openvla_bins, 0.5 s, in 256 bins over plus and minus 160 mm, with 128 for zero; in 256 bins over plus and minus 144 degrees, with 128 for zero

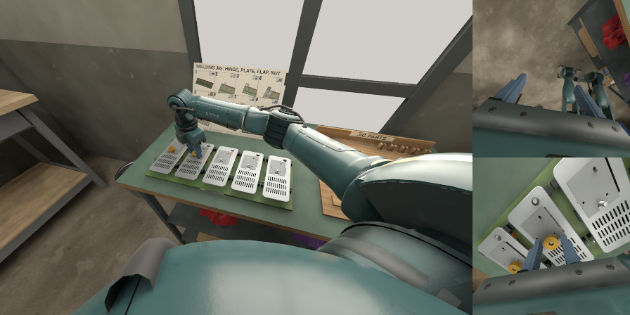R -160 -19 614, 0 69 72, 75 47 -46, 36. L -419 167 218, 0 70 72, 92 -27 26, 94. Base. Head -25 46. Camera 482, 0 -70 -72

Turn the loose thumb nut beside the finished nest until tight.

129 128 128 128 91 89 84 128 128 128 128 128 128 219 128 128 128 128 128
